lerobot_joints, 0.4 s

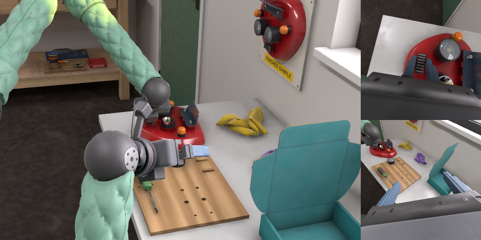R joints 58 23 -26 129 -113 84 -12, 653 8 1091, 44 79 -43, 87 -26 42, 110. L joints -10 119 -8 129 80 -93 -29, 481 628 841, -22 62 -75, 95 32 0, 26. Torso joints 462. Camera 741 -808 1608, -9 88 -47, 99 12 4
{"right_j1.pos": 57.7, "right_j2.pos": 23.2, "right_j3.pos": -26.4, "right_j4.pos": 128.5, "right_j5.pos": -112.7, "right_j6.pos": 84.1, "right_j7.pos": -12.0, "right_grip.pos": 100, "left_j1.pos": -10.1, "left_j2.pos": 119.2, "left_j3.pos": -8.0, "left_j4.pos": 129.1, "left_j5.pos": 80.2, "left_j6.pos": -93.3, "left_j7.pos": -29.1, "left_grip.pos": 24, "t1.pos": 462.0}

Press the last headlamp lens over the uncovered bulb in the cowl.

{"right_j1.pos": 57.7, "right_j2.pos": 23.2, "right_j3.pos": -26.4, "right_j4.pos": 128.5, "right_j5.pos": -112.7, "right_j6.pos": 84.1, "right_j7.pos": -12.0, "right_grip.pos": 100, "left_j1.pos": -7.5, "left_j2.pos": 120.8, "left_j3.pos": -7.4, "left_j4.pos": 129.9, "left_j5.pos": 81.2, "left_j6.pos": -93.9, "left_j7.pos": -32.3, "left_grip.pos": 24, "t1.pos": 462.2}
